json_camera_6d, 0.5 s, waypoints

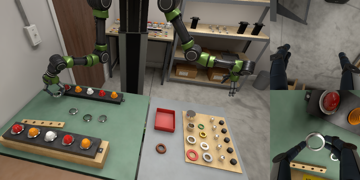R -529 20 1001, -3 77 64, 96 -16 24, 47, tips 0 -32 144, 12 32 146, -12 32 146. L 705 -15 1137, -3 76 65, -1 -65 76, 126, tips 0 75 145, 12 -74 147, -12 -74 147. Camera 761, 3 -76 -65
{"right": {"position": [-0.529, 0.020, 1.001], "rotation": [-0.281, -0.624, 0.729, 0.959, -0.156, 0.237], "gripper": 0.047, "thumb": [0.000, -0.032, 0.144], "index": [0.012, 0.032, 0.146], "middle": [-0.012, 0.032, 0.146]}, "left": {"position": [0.705, -0.015, 1.137], "rotation": [-0.999, -0.019, -0.026, -0.007, -0.648, 0.761], "gripper": 0.126, "thumb": [0.000, 0.075, 0.145], "index": [0.012, -0.074, 0.147], "middle": [-0.012, -0.074, 0.147]}}

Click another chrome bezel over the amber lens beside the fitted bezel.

{"right": {"position": [-0.433, -0.038, 1.054], "rotation": [-0.337, -0.615, 0.712, 0.941, -0.194, 0.278], "gripper": 0.032, "thumb": [0.000, -0.010, 0.138], "index": [0.012, 0.014, 0.141], "middle": [-0.012, 0.014, 0.142]}, "left": {"position": [0.705, -0.015, 1.137], "rotation": [-0.999, -0.019, -0.025, -0.007, -0.648, 0.761], "gripper": 0.126, "thumb": [0.000, 0.075, 0.145], "index": [0.012, -0.074, 0.147], "middle": [-0.012, -0.074, 0.147]}}
